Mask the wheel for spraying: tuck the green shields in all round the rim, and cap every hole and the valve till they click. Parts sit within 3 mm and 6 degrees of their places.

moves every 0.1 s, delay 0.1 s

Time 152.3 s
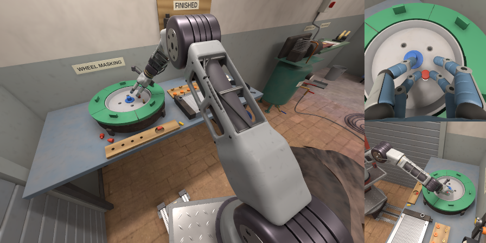C546 R429604423433574507510500600034t518475647i518525647m482516650r482484650e507519341

R501507500
R500508500
R500510500
R500511500
hold
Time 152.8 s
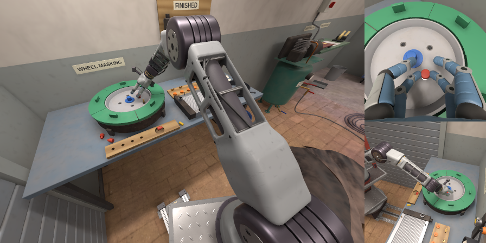C546 R429606423433574507510500600034t518475647i518525647m482516650r482484650e507520341

R500505500
hold
hold
R502505499
R503505499
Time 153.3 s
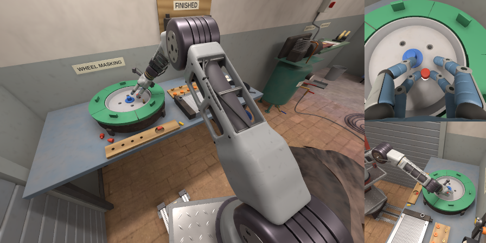C546 R429606423433574507510500600034t518475647i518525647m482516650r482484650e507520341

R503505500
hold
hold
hold
R502505500
R504505500
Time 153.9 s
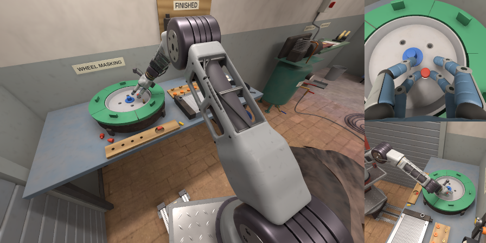C546 R430606423433574507510500600034t518475647i518525647m482516650r482484650e507520341

hold
hold
hold
Rm500513500r500487500
Rm500517500r500483500
Rm500517499r500483499
